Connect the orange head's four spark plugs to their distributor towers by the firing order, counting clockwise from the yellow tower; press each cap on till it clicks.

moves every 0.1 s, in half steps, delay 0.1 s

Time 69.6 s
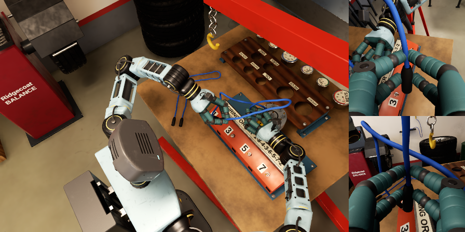C560 R544733387445505583583516554003t518492632i519511632m481514630r481490630e554716266 L516712367571554455438518424000t518506631i519494630m481488630r481512631e424711432

R568466560491506486500e475432595 L516610532476498435500
R566470553497510489500e475462581 L508610527476492435500
R565480548501514490500e479490565 L500608525479486435500
R563488541506518491500e485510553 L493608521482482438500e460568475
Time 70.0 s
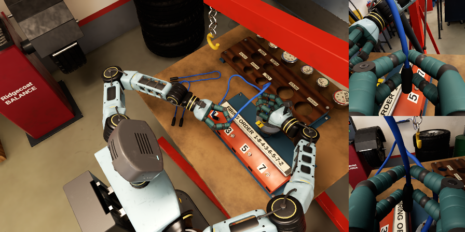C560 R556728397448513585585513550003t518492632i519511632m481514630r481490630e550702283 L520730373585518451447529420000t518506631i519494630m481488630r481512631e405724430

R561500534513520493500 L486608517483476439500e480582472
R557508527518524493500 L480606512485474441500e495594468
R551518519521524493500 L479600510486470448500
R543526511521522495500 L480590506491472458500
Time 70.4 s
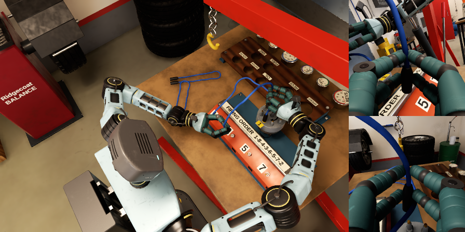C560 R566727404459509591591506541003t518492632i519511632m481514630r481490630e548705290 L518747376591482463471536411000t518506631i519494630m481488630r481512631e400737426

R530534504517516497500 L489574506494478469500
R518534501511512497500 L497554506497486480500
R508524500 L501532504
hold
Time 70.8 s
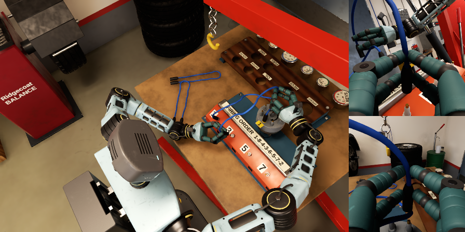C560 R572733405467501595595500533003t518492632i519511632m481514630r481490630e549712291 L516759378590464474488536407000t518506631i519494630m481488630r481513631e402749420

hold
hold
hold
hold
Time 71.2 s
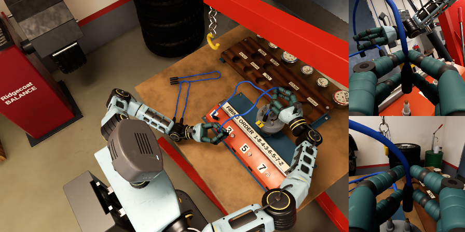C560 R572733405468501595595500532003t518492632i519511632m481514630r481490630e549713291 L516761378590464475489536407000t518506631i519494630m481488630r481512631e402751420

hold
L503498497
hold
L503498497
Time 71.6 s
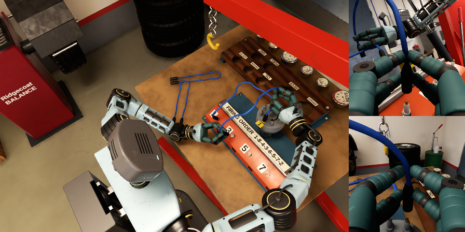C560 R572733405468501595595500532003t518492632i519511632m481514630r481490630e549713291 L517760378590464475489536407000t518506631i519494630m481488630r481513631e402751420

hold
hold
R511496488
R524490481
R539482471
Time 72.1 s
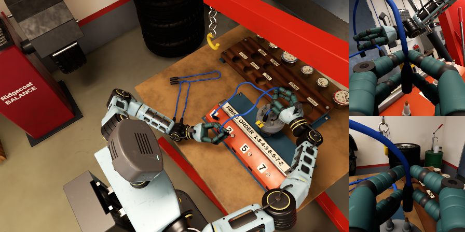C560 R573733405468501595595500532003t518492632i519511632m481514630r481490630e549713291 L517760378590464475489536407000t518506631i519494630m481488630r481513631e403751420

R547476465
R545476468
R535480472
R519486483
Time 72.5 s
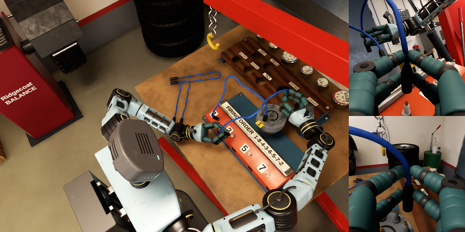C560 R581730400468501595595500532003t518492632i519511632m481514630r481490630e549712290 L517760378590464475489536407000t518506631i519494630m481488630r481513631e403751420

hold
R500496497501500501500 L499498499
hold
hold
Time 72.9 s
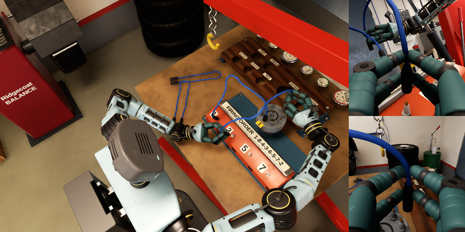C560 R583729399468501595595500532003t518492632i519511632m481514630r481490630e549713291 L517760378590464475489536407000t518506631i519494630m481488630r481513631e403751420

hold
hold
hold
hold
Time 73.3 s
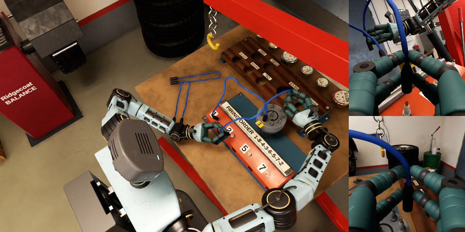C560 R583729399468500595595500532003t518492632i519511632m481514630r481490630e549713291 L517760378590464475489536407000t518506631i519494630m481488630r481513631e403751420

hold
R487512504
R478524515
R461530523
R451528528
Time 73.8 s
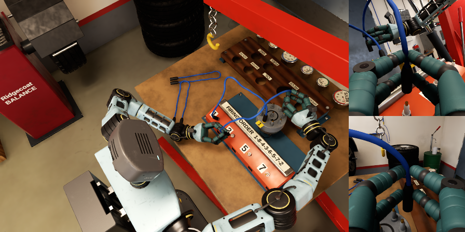C560 R581730400468500595595500532003t518492632i519511632m481514630r481490630e549714291 L517760378590464475489536407000t518506631i519494630m481488630r481513631e403751420

R450520524
R458512518
R473504508
hold
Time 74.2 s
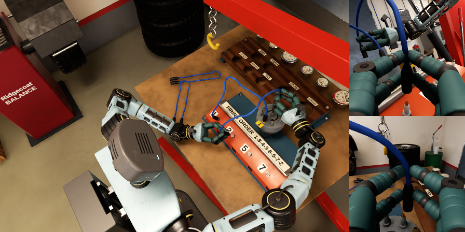C560 R574735404468500595595500532002t518492632i519511632m481514630r481490630e549715291 L517760378590464475489536407000t518506631i519494630m481488630r481513631e403751420

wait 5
R499498496
hold
hold
hold
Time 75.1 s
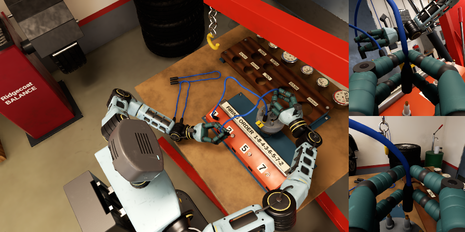C560 R572735405468501595595500532002t518492632i519511632m481514630r481490630e549714290 L517760378590464475489536407000t518506631i519494630m481488630r481513631e403751420

R497498497
R497500497 L501502499501498501500
R496502496501500499500 L503506500501498504500
R496504496 L506510500
R497504494 L506510503500498506500
R499504496501500499500 L506510503500498506500
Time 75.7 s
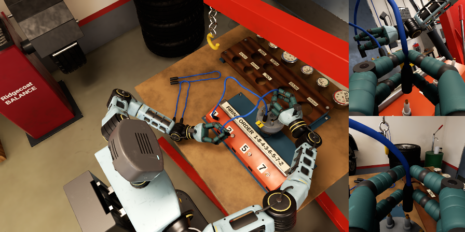C560 R572735405468500595595499532002t518492632i519511632m481514630r481490630e549715290 L518761378591466475489536407000t518506631i519494630m481488630r481513631e403751420

R499504496 L506510503500498506500
R496504496 L506510500501498504500
R496504496501500499500 L507510501501498504500
R496504496 L507510501501498504500
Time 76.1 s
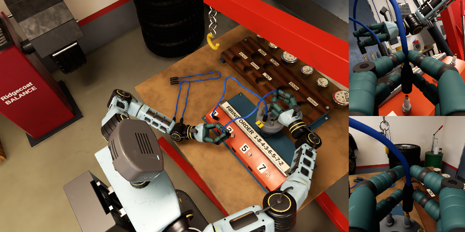C560 R572736404468500595595499532002t518492632i519511632m481514630r481490630e549715290 L519763379592468476488536407000t518506631i519494630m481488630r481513631e403752419

R497508497 L506510503
R497510497 L504512501500498503500
R499512499 L504512501
R499512496 L504512501
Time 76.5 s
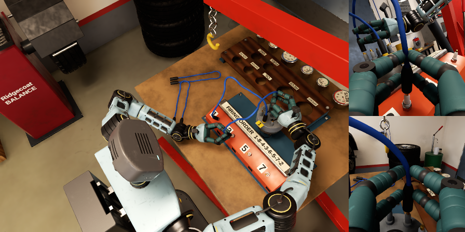C560 R572738404468500595595498532002t518492632i519511632m481514630r481490630e550716290 L520765380593470477489536407000t518506631i519494630m481488630r481513631e404752419

R497514497 L506510503
R497514497496500499500 L506510503501498504500
R499512499493500499500 L506510503502498507500
R499510499491500497500 L504510501502496510500
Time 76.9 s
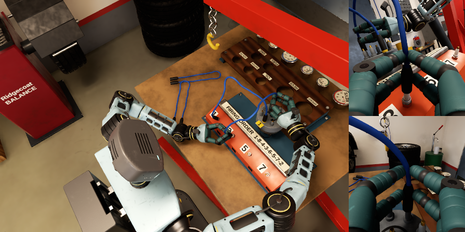C560 R572740404468500595595498532002t518492632i519511632m481514630r481490630e549718290 L522767380593471478489536407000t518506631i519494630m481488630r481513631e405753419

R499510499490500496500 L504510501502496510500
R497512500490500496500 L507510501502496510500
R499512499490500496500 L507510501502496510500
R499514499491500497500 L507514504502496510500
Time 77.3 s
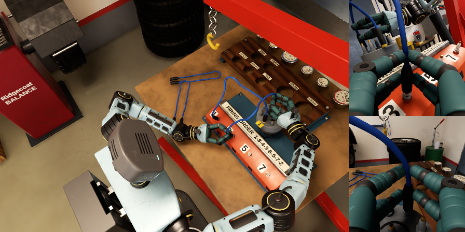C560 R571742404468506595595497532002t518492632i519511632m481514630r481490630e549716291 L523769381595477480489536407000t518506631i519494630m481488630r481513631e404753418

R500518500490500499500 L507514504502496510500
R499516499491500497500 L506512503502496510500
R499518499493500499500 L507516504
R501522499494500500500 L509518506
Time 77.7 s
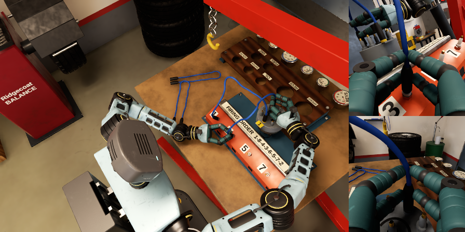C560 R571744405468510594595497532002t518492632i519511632m481515630r481490630e549716292 L524770381597482481489536407000t518506631i519494630m481488630r481513631e404754418

R501524499 L510522507
R501528499494500500500 L510524507500498506500
R500526500 L510522507
Rm500453461r500542462 L510522507
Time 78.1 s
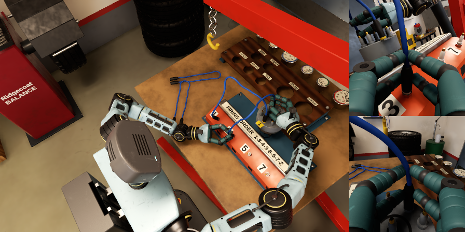C560 R571745404468511594595497532002t518492632i519511632m481515631r481491630e548716293 L524772382597483482489536407000t518506631i519494630m481488630r481512631e405755417

R501526501
L510522507
hold
R501524501 L510520507
R501518501 L509516506
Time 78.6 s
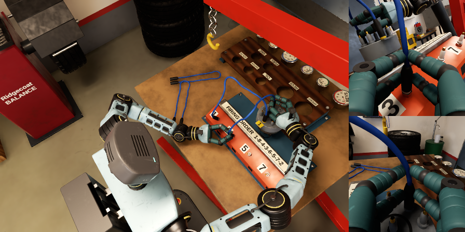C560 R571746404469511594595496532002t518492632i519511632m481516631r481492629e548717293 L524772382597483482490536407000t518506630i519495630m481488630r481512631e405755417

R503514503 L504512504
R501510501 L503508503
R501504501 L501504501
R501502501 L501504501
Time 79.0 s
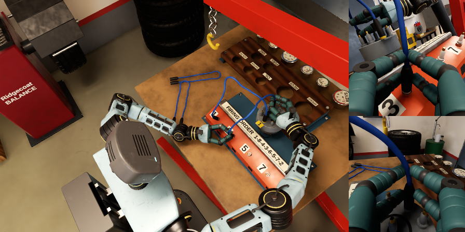C560 R571745404468512594595496532002t518492632i519511632m481516631r481491630e548716292 L524772381597484482489536407000t518506630i519495630m481488630r481512631e404755417

hold
L500504500
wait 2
R501500499 L499500499
R501496499t500536472i500452456 L497496497t500467475i500543459
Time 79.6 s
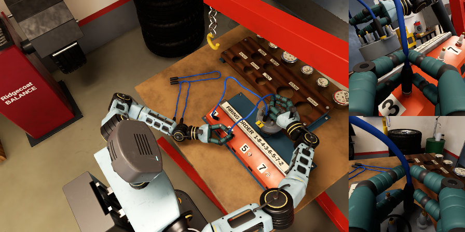C560 R571745405468513594595497532002t518492632i519511632m481515631r481491630e549715292 L524771382597484483489536407000t518506630i519495630m481488630r481512631e404755417

Rt500527482i500461471m500462474r500533476 Lt500477484i500533474m500536475r500463474
Rt500505494i500486491m500485492r500510493 Lt500498496i500508494m500513493r500486493
Rt500488499i500508499m500504500r500490501 Lt500514500i500487501m500493500r500506500
Rt500486499i500512500m500507500r500488501 Lt500516501i500483501m500490500r500509500
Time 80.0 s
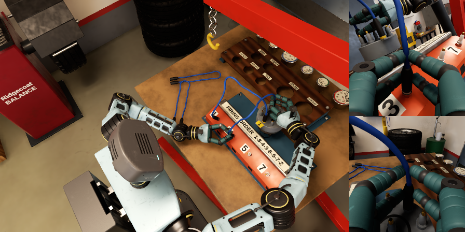C560 R572745405468513594595498533003t518491631i519510631m481515631r481490630e549715292 L524771382597485483489536407000t518506630i519494630m481488630r481513631e403755417

Rt500486501i500515501m500508501r500488501 Lt500516502i500483501m500489501r500509500
Rt500493501i500508501 Lt500507501i500490501m500493501
Rt500499500m500502500r500497500 Lt500501500i500497500m500498500r500502500
R497498494t500502500i500499500r500498500 L496500499t500498500i500501500m500501500
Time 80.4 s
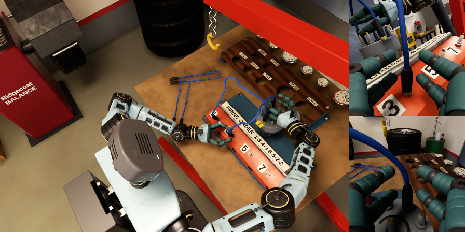C560 R572745405468513594595498532029t518477631i519522631m481522631r481479631e549715292 L524771381597485483489536407030t518524631i519477631m481478631r481522631e403754417

R500496486 L486498500
R504492473t500499500i500501500m500501500r500497500 L475498500t500501500i500500501m500499500r500501500
R508486460t500499500i500501500 L463500503499502501500t500501500i500499500
R508482449503500503500e512480459 L453502508499504504500
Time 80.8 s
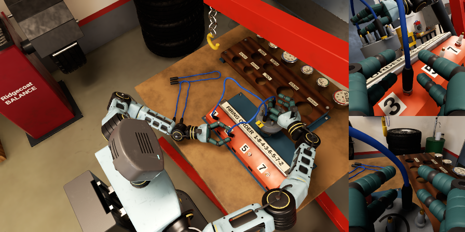C560 R572745404468513594595498532027t518478631i519522631m481522631r481478631e549714290 L522771382597485483489536407028t518522631i519478631m481478631r481522631e402753418

R509478433504500507500r500499500 L441506518493506513500
R510474418507502513500r500501500 L430512530489510523500
R502470397512502520500 L419518544479510539500
R495470381517502525500 L412522557475508551500
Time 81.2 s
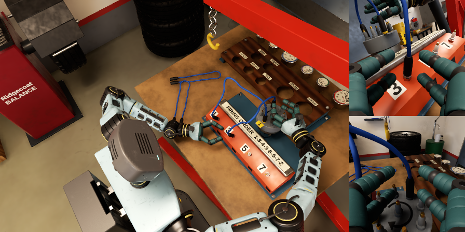C560 R574741393469510594595500532029t518477631i519523631m481523631r481476631e552710280 L513772385598491480484532407029t518523631i519477631m481477631r481523631e395744421

R485476374520500528500 L412524565471502564500
R477484377520500528500 L418524568472494570500
R468494383517498528500 L423522568470484571500
R464500390516498527500 L429518568472474570500
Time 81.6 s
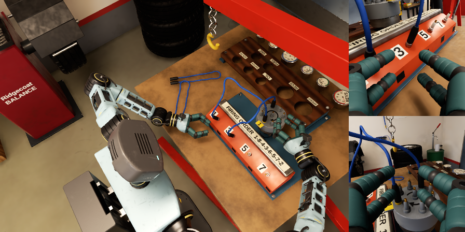C560 R572737373470496595595511531029t518477631i519523631m481523631r481477631e553711259 L498777395595520477474509404030t518523631i519477631m481477631r481523631e385722423

R461506399513498524500 L435512565473468566500e464420474
R460512406512498520500 L440508556474466561500e460452467
R457518409509498517500 L442504555474460556500e455476463
R450524408507496515500 L442502558473452554500e464480468
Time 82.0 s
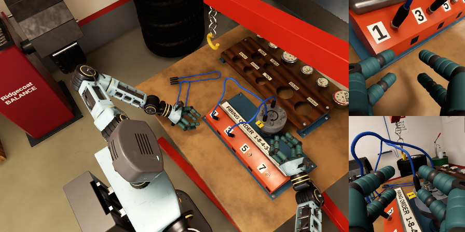C560 R566737356471484595592522532029t518477631i519523631m481523631r481477631e549715242 L487780406583553485491486401030t518523631i519477631m481477631r481523631e379706419

R446530406504496513500 L440500559471442553500
R443536406503494511500 L442496555470436554500
R440540409500494508500 L443494551471432550500
R438544412497494506500 L447490543473428549500
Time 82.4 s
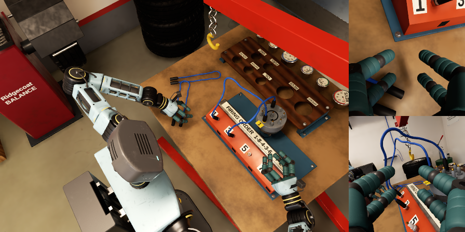C560 R558742340472479594590529533029t518477631i519523631m481523631r481477631e542717229 L477781416566575497528472408030t518523631i519477631m481477631r481523631e373702414

R438544418494494503500 L450490535473426546500
R438546421493494499500 L455490526475424546500
R438548426490494496500 L462492519475426546500
R439548430489496495500 L470494510477428547500
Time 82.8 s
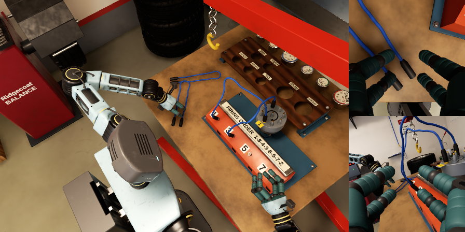C560 R547749326470480593588532535029t518477631i519523631m481523631r481477631e534718218 L467780423541591506571472435030t518523631i519477631m481477631r481523631e373702414

R444544440487496493500 L477500503478436546500
R451538450486496492500 L486508495481446546500
R463530464487496493500 L493520490484460537500
R474520475491498494500 L498530490491474527500
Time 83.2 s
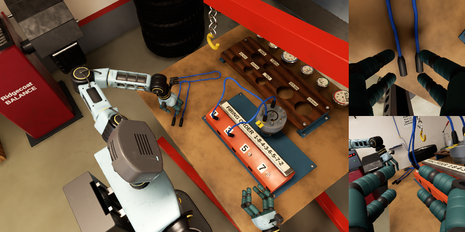C560 R538756315468488594589531534029t518477631i519523631m481523631r481477631e524719210 L462780424513599504595489471030t518523631i519477631m481477631r481523631e380709420

R486512486 L501530493495486517500
R493504493497500497500
R494502497
L497502497500500500500
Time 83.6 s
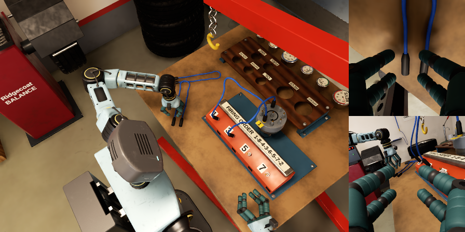C560 R535759312468492594589530533029t518477631i519523631m481523631r481477631e521718207 L462785423500600500599500483030t518523631i519477631m481477631r481523631e386716424

hold
L499500499
hold
hold
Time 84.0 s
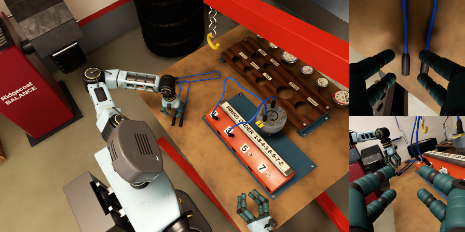C560 R535759312468493594590530533029t518477631i519523631m481523631r481477631e521718207 L462785423500600500599500483030t518523631i519477631m481477631r481523631e386716424

hold
R500500500
hold
hold
hold
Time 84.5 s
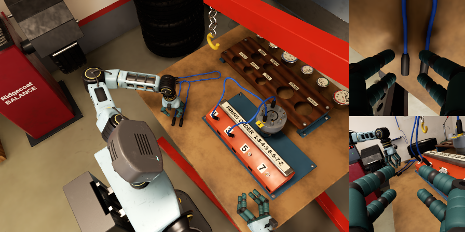C560 R535760312468493594590530533029t518477631i519523631m481523631r481477631e521718208 L462785423500600500599500483030t518523631i519477631m481477631r481523631e387716424

L497502500
L496516501500502500500
L494532506
L496546504499502499500
L496552504
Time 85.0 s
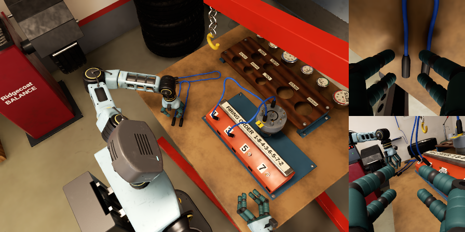C560 R535760312468493594590530533029t518477631i519523631m481523631r481477631e521718208 L461787423500600500598500482030t518523631i519477631m481477631r481523631e387717425

L497548500
L499538499
L499526499
L499514499
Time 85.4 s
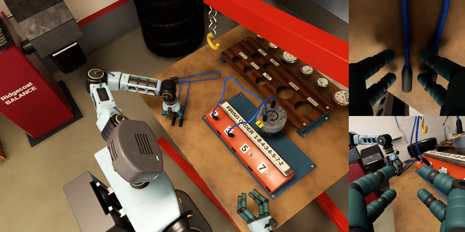C560 R535760312468493594590530533029t518477631i519523631m481523631r481477631e521718208 L461796424500600499598500482030t518523631i519477631m481477631r481523631e388719425

L499508499
hold
hold
Lt500495500i500504500m500504500r500496500
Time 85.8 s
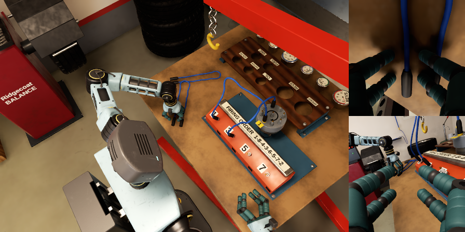C560 R535760312468493594590530533029t518477631i519523631m481523631r481477631e521718208 L461797424500600500598500482030t518523631i519477631m481477631r481523631e388719425

hold
Lr500496500
L497502500t500495500i500504500m500504500r500496500
L497502500500500500500t500495500i500504500m500504500r500496500
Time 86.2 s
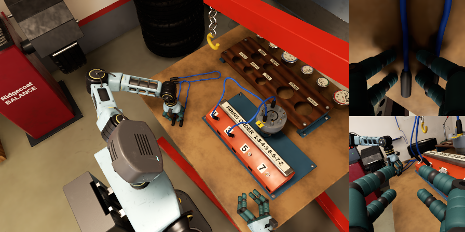C560 R535760312468493594590530533029t518477631i519523631m481523631r481477631e521718208 L461797424501600500598499482023t518519631i519479631m481480631r481520631e388719425

Lt500495500i500504500m500504500r500496500
Lt500495500i500504500m500504500r500496500
Lt500495500i500504500m500504500r500496500
Lt500495500i500504500m500504500r500496500
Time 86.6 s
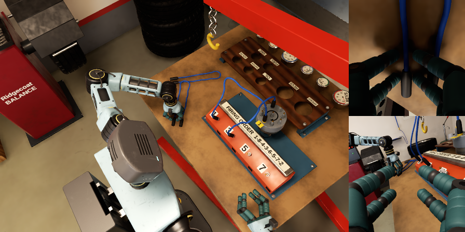C560 R535760312468493594590530533029t518477631i519523631m481523631r481477631e521718208 L462797424501600500598499482014t518514631i519483631m481483631r481515631e388719425

Lt500495500i500504500m500499500r500501500
Lt500495500i500504500
Lt500495500i500504500
Lt500495500i500504500
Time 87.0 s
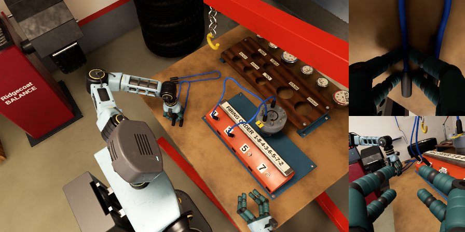C560 R535760312468493594590530533029t518477631i519523631m481523631r481477631e521718208 L462797424501600500598499482005t518509631i519487631m481484631r481515631e388719425

Lt500494500i500505500
Lt500493499i500506499
Li500503499
Lt500483491i500523488m500521491r500479491
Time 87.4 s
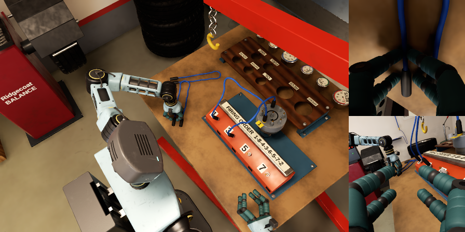C560 R535760312468493594590530533029t518477631i519523631m481523631r481477631e521718208 L462797424501600500598499481004t518507633i519487632m481483631r481516631e388719425

Lt500471481i500540472m500539476r500462476
Lt500464471i500549455m500546462r500455462
Lr500456462
hold
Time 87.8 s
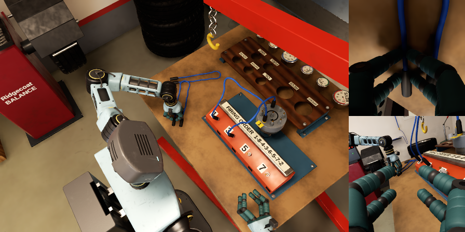C560 R535760312468493594590530533029t518477631i519523631m481523631r481477631e521718208 L462797424501600500598499481003t518507632i519487632m481486630r481512630e388719425

hold
hold
hold
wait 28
L494486500
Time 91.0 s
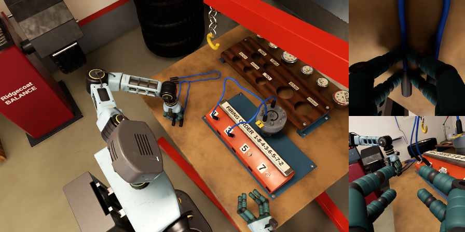C560 R535760312468493594590530533029t518477631i519523631m481523631r481477631e521718208 L462797424501600500598499482003t518507632i519488632m481487630r481512630e388719425

L494464500500502500500
L496434501500504500500
L497410500501506499500
L497388500501512499500
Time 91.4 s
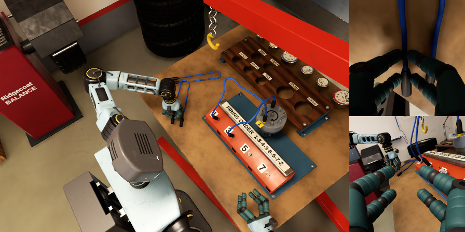C560 R535760312468493594590530533029t518477631i519523631m481523631r481477631e521718208 L461790424501600500598499480003t518507632i519488632m481487630r481511630e387717425

L496374501503518497500
L493364502504526499500
L492362500506532497500
L491360497507538496500
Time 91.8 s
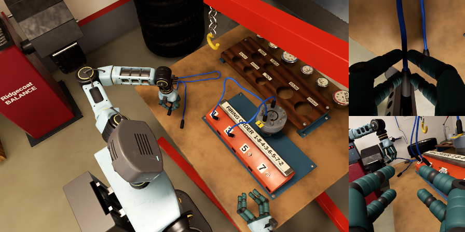C560 R535760312468493594590530533029t518477631i519523631m481523631r481477631e521718208 L461769424503600502595498470003t518507632i519488632m481487630r481511630e383711422

L491360494508544494500
L490360490510552493500
L490362485510560493500
R499500501 L490362479510570490500
